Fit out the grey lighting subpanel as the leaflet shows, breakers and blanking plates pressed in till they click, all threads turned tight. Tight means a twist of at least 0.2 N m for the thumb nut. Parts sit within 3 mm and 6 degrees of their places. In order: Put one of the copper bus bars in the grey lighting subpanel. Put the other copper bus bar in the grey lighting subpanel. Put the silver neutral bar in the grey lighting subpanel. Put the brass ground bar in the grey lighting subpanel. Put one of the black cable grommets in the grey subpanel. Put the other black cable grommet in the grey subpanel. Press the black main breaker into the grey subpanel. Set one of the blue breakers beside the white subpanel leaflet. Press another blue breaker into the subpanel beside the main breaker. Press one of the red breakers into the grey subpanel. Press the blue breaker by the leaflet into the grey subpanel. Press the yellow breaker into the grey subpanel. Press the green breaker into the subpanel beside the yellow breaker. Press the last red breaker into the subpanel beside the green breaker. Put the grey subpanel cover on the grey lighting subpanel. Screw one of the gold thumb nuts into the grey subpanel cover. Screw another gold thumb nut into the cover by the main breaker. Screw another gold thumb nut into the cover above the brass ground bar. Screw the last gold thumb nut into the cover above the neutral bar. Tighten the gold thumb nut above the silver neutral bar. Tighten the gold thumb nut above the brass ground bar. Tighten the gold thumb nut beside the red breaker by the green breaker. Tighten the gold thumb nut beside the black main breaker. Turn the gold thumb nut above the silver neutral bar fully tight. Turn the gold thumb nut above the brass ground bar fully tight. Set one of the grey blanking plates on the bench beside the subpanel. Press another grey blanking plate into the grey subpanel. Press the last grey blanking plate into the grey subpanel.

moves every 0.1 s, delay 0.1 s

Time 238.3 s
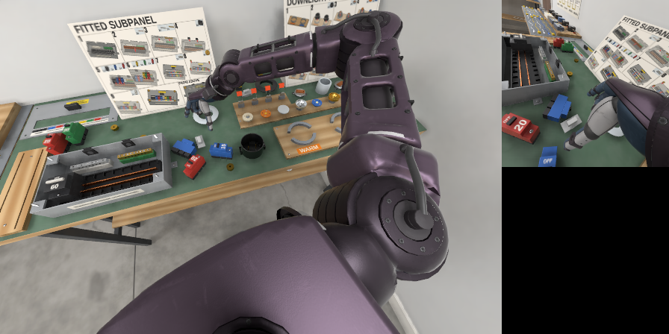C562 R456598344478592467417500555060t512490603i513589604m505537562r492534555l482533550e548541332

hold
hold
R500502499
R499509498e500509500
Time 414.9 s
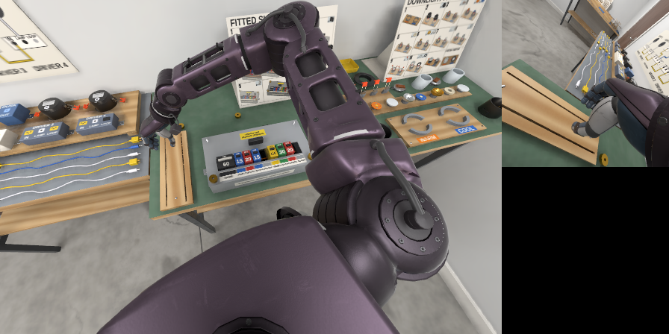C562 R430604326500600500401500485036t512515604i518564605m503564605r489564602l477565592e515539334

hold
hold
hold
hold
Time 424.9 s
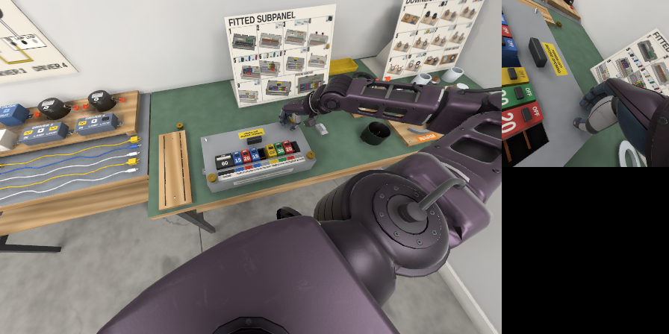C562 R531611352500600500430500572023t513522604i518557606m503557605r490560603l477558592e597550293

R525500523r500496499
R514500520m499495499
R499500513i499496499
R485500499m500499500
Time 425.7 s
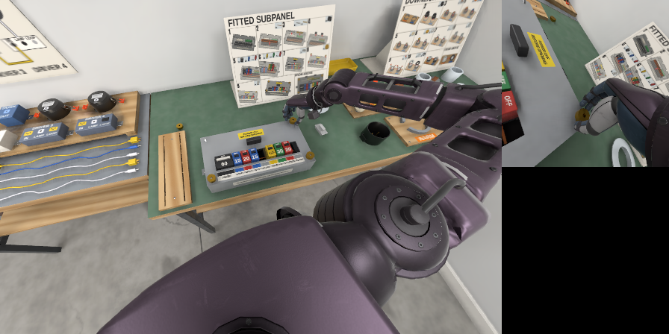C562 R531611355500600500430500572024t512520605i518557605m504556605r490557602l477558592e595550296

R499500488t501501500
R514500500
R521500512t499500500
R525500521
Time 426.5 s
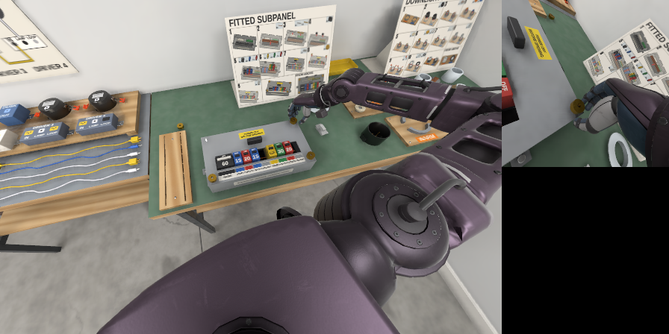C562 R539611360500600500430500572023t512522605i518558605m504557605r490557602l477558592e596549295

R478499486
R476500478
R475500475t505503500
R484500480
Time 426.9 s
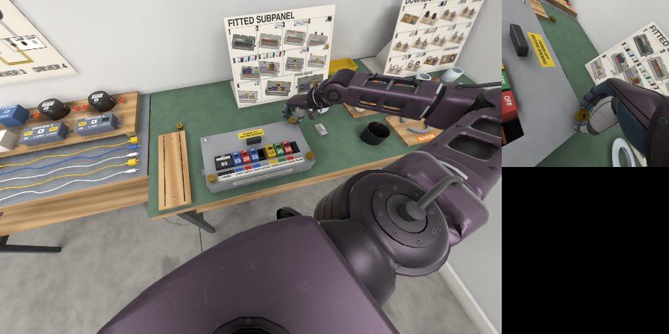C562 R531611355500600500430500572024t511520605i518557605m504557605r490557602l477558592e595549296

R499500487
R513500500
R521500512e504503492
R524500521
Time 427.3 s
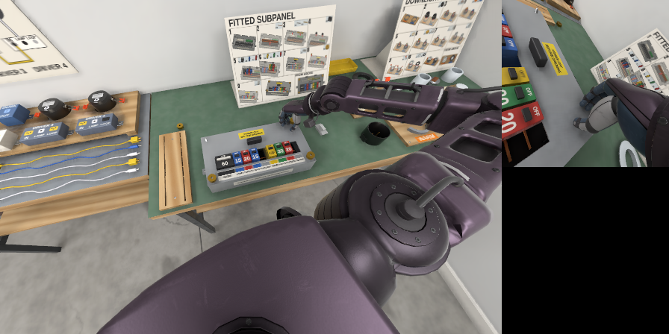C562 R531611352500600500430500572022t513522605i518557605m504557605r490560603l477558592e597549294

R525500524
R515500520
R500500512
R485499499
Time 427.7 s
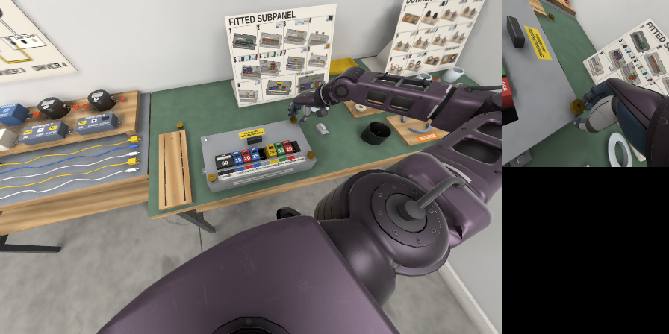C562 R539611360500600500430500572023t513522605i518557605m504557605r490557602l477558592e596549295

R478499487
R475500479
R474500475
R484500480
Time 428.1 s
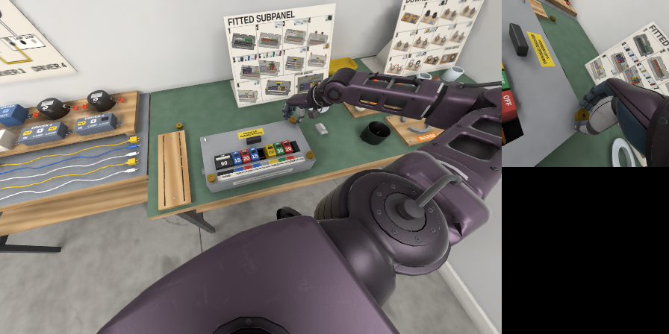C562 R530610355500600500430500572024t512520605i518557605m504557605r490557602l477558592e595549296

R499500487
R513500500
R521500512
R525500521
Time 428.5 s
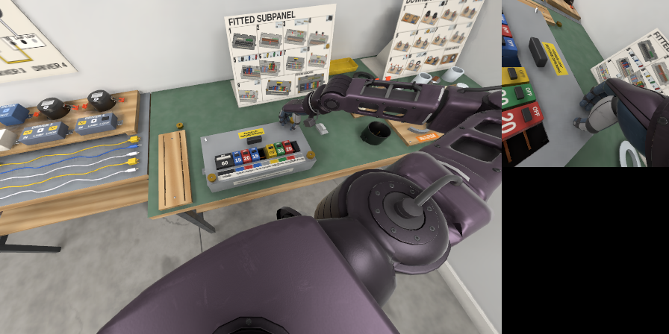C562 R531610352500600500430500572022t513522605i518557605m504557605r490559603l477558592e597549294

R526500524
R515500519
R499500512
R485499499
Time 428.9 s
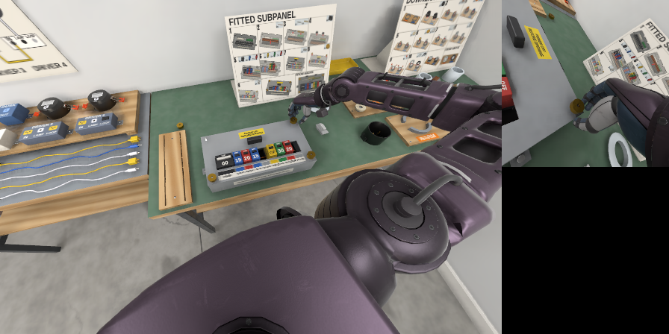C562 R539611359500600500430500572023t513522605i518557605m504557605r490557602l477558592e596549295

R478499487
R476499479
R474500476
R484500480
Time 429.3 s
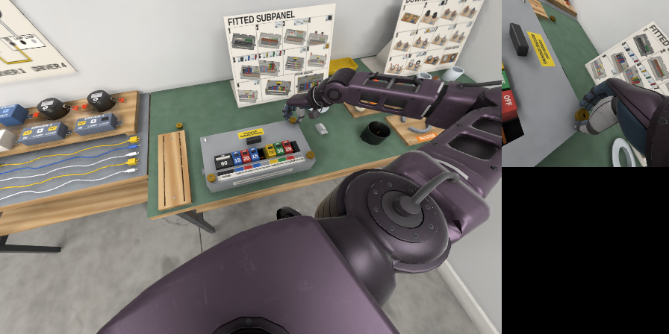C562 R531610355500600500430500572024t512520605i518557605m504557605r490557602l477558592e595549296

R499501487
R513500499
R521500511
R525500521
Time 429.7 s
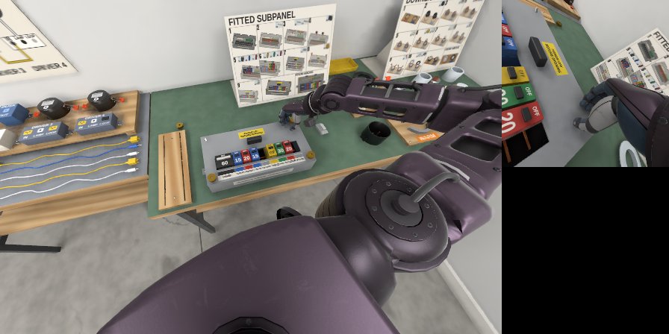C562 R531611352500600500430500572022t513522605i518557605m504557605r490559603l477558592e597548294

R525500524
R514500519
R499500512
R485500499
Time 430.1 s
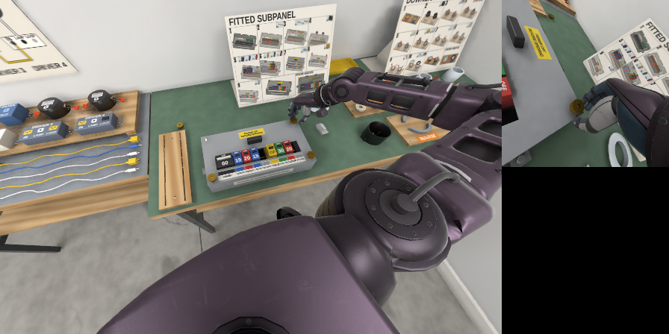C562 R538611359500600500430500572023t513522605i518557605m504557605r490557602l477558592e596548295

R478500487
R476499479
R474499475
R484499480
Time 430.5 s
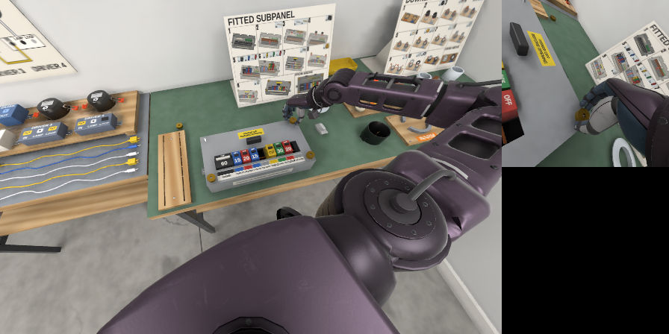C562 R531611355500600500430500572024t512520605i518557605m504557605r490557602l477558592e595548296

R499500487
R514500500
R521500512
R524500521
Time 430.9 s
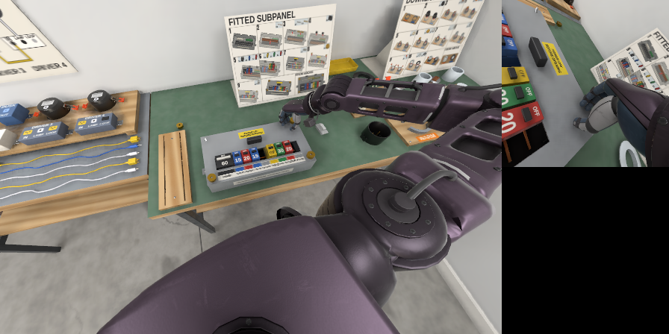C562 R531611352500600500430500572022t513522605i518557605m504557605r490560603l477558592e597548294

R525501524
R515501519
R500500512
R485499499
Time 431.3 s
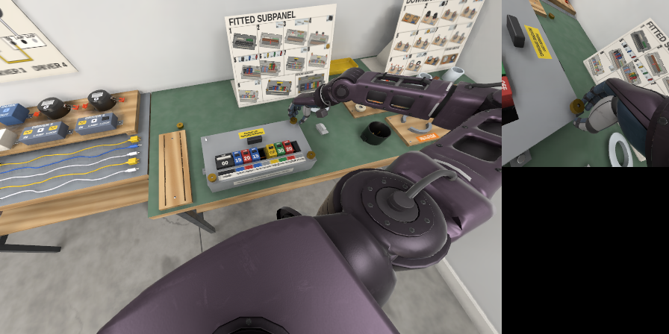C562 R539611359500600500430500572022t513522605i518557605m504557605r490557602l477558592e596548295

R478499488
R483499486
hold
Rt504505499
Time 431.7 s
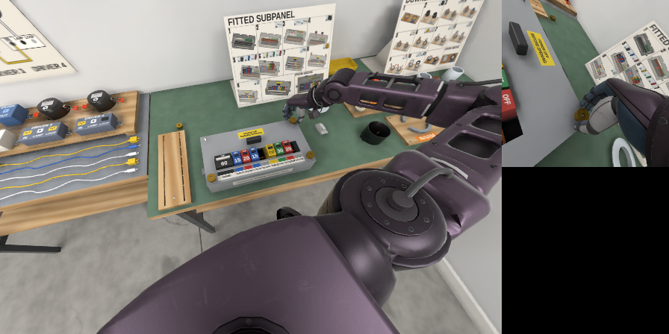C562 R533611356500600500430500572026t511519605i518557605m504557605r490557602l477558592e595548296

R498500500t502504499
Rt501504499
R495500496
R486500487t500504499
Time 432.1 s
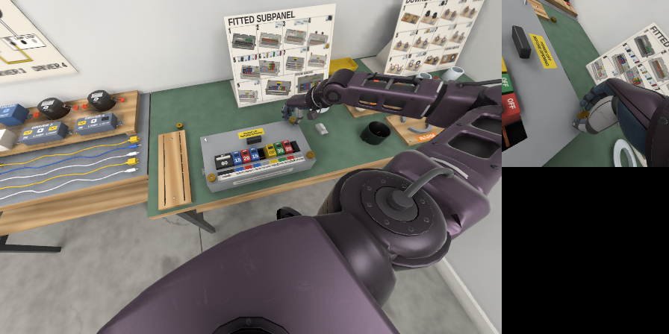C562 R532611356500600500430500572023t514521604i518557605m504557605r490557602l477558592e595548296

R483500482t500504499
R492500484t499500500
R507500493t499498501
R518500506
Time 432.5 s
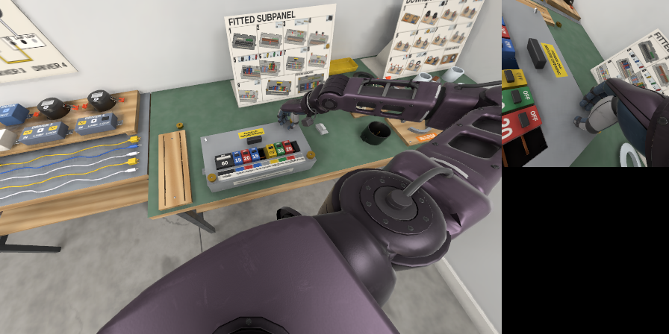C562 R530611351500600500430500572021t513523604i518557605m504557605r490557602l477558592e597548295

R523500517
R526500522
R522500522r500496499
R508500517m499496499r500499500
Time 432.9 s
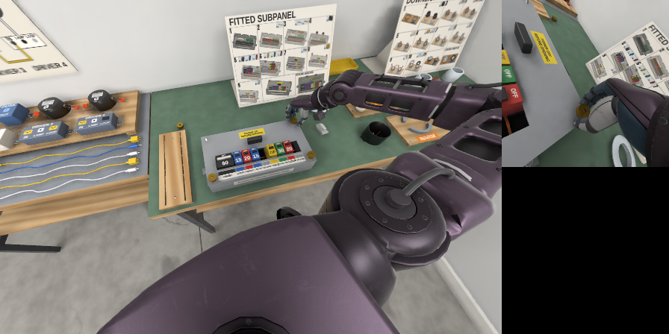C562 R539611358500600500430500572025t513522605i518560606m504558605r490557602l477558592e597547294

R493500507
R486500495
R487500488
R493500490
